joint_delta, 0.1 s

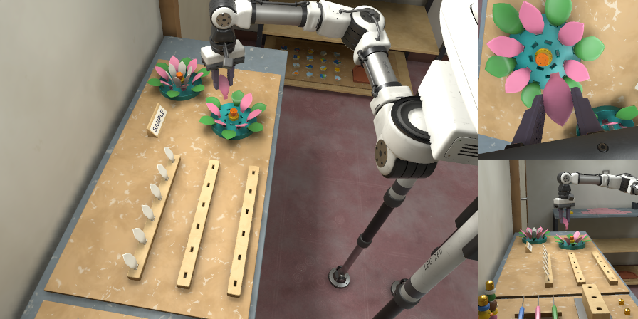R joints 79 103 -85 94 102 -95 73, 694 -277 951, 0 -3 -100, 84 54 -2, 33. Torso joints 573. Base. Camera 534 580 1652, 7 -63 -77, -99 -16 4

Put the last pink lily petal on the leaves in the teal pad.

R511483482461474509475497 B500500500
